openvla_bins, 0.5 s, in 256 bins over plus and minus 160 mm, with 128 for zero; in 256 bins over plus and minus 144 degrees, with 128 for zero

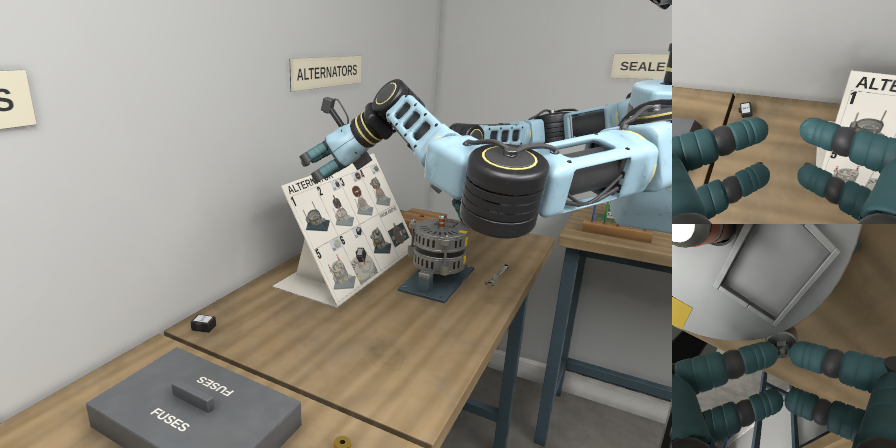R 341 -1 1256, 17 92 35, -10 -34 93, 6, tips 19 -11 108, 19 11 108, -19 8 108, -19 -8 107. L -51 -98 962, -71 46 53, 43 -30 85, 18, tips 19 17 109, 19 -17 109, -19 -18 109, -19 17 108. Base. Camera 565, 0 -94 -34

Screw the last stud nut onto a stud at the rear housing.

116 124 138 128 76 109 29 128 128 128 128 128 128 128 130 129 128 125 129 128 128 128 128 128 128 41 128 128 128 128 128 128 128 128 128 128 128 128 128 128 128
